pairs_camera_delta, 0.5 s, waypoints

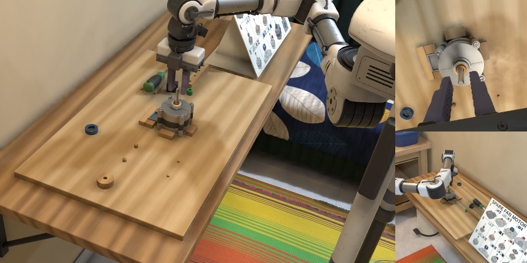R -51 -115 1388, -9 79 61, 92 30 -25, 24. Base. Camera 898, 9 -79 -60

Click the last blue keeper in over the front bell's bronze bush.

position x=-58 y=-21 z=-32 rotation rx=+0.0 ry=+0.0 rz=-0.1 grip=+24 | base forward=+0 left=+0 turn_left=+0.0
